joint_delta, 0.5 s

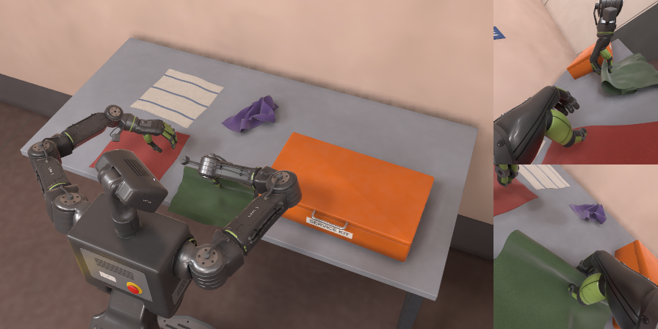R joints 95 19 -108 103 54 -71 93, 503 -11 31, -3 0 -100, 100 3 -3, 10, tips 16 37 123, 20 60 126, 4 64 124, -12 65 121, -28 69 109. L joints 72 57 -79 74 142 -54 -72, 554 238 70, 9 -42 -90, -39 82 -42, 41, tips 15 -19 124, 21 -75 125, 4 -74 125, -12 -75 122, -28 -77 109. Torso joints 336. Base. Camera -629 -660 1562, 61 29 -74, 41 -91 -2

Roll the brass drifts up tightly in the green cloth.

R490483506450518501487490t503524489i500479492m500496499r500498500l500498500 L500498500497500499499501t500500500i500500500m500499500r500500500l500500500
